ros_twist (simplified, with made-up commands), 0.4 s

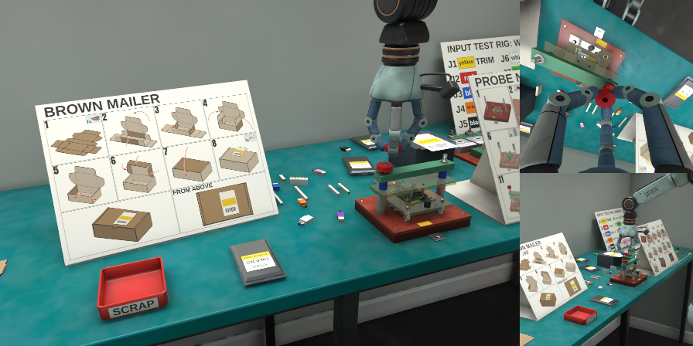R 373 64 166, 1 0 -100, 7 100 0, 23, tips 0 -21 147, 17 9 146, -16 9 146. Base. Camera -232 486 424, 89 -24 -39, -28 -96 -5

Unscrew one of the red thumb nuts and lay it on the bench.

twist: {linear: {x: -0.012, y: 0.180, z: -0.039}, angular: {x: 0.00, y: 0.00, z: -1.53}}
gripper: {position: 0.008}
thumb: {thumb_x: 0.000, thumb_y: 0.000, thumb_z: 0.000}
index: {index_x: 0.000, index_y: 0.000, index_z: 0.000}
middle: {middle_x: 0.000, middle_y: 0.000, middle_z: 0.000}
cmd_vel: {linear: {x: 0.000, y: 0.000}, angular: {z: 0.000}}
